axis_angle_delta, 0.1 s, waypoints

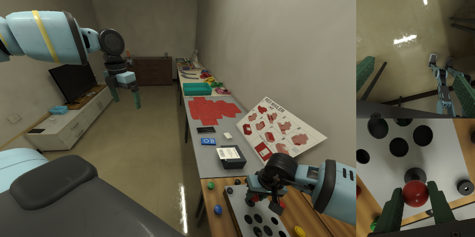R 448 -145 107, 1 0 -100, -34 94 0, 34. L 419 425 413, 0 0 -100, 0 -100 0, 110. Base. Camera 128 40 648, 72 37 -59, 45 -89 0

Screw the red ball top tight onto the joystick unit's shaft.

right position: -0.1 -0.1 -0.1; rotation: 0.01 0.01 -1.00 40.2; gripper: 2.9
left position: 0.0 0.0 0.0; rotation: -0.51 0.86 -0.06 0.2
base: 0.0 0.0 0.0
